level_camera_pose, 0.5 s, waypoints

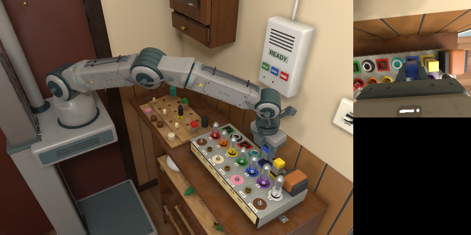R 280 657 642, 18 98 10, 48 0 -88, 25. Base. Camera 776, -3 61 79, 100 5 0
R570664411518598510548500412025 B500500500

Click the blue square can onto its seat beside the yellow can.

R570674411519598510548500412000
